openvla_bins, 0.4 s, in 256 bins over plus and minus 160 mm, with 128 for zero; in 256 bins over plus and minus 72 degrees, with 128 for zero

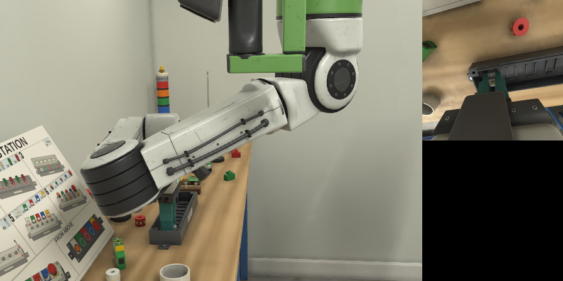R -99 195 1034, 2 97 23, 12 -24 96, 15. Base. Camera 459, -3 -97 -23

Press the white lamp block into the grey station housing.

128 137 130 128 128 128 0 128 128 128
